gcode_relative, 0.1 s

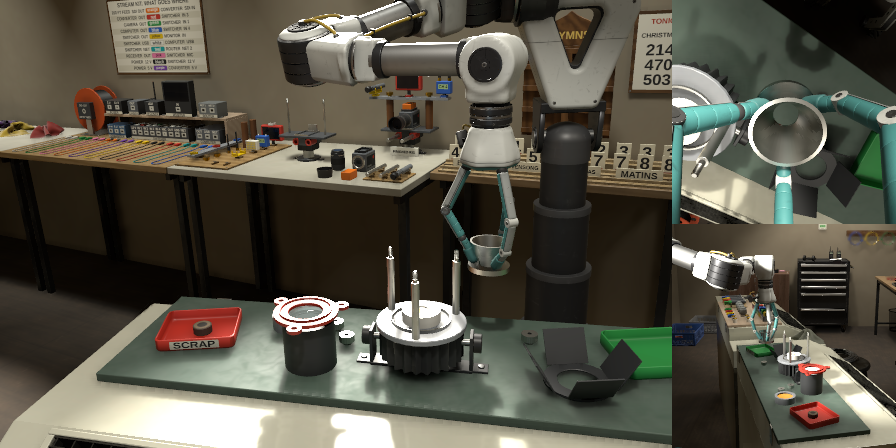R 469 -221 997, 1 0 -100, 10 99 0, 31, tips 0 -20 198, 20 11 199, -20 11 199. Base. Camera 1385 -335 1364, -94 -12 -32, -11 99 -5

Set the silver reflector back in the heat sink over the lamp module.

G91 G1 X4.8 Y-5.8 Z16.7 A0.1 B0.1 C3.6 S15.8
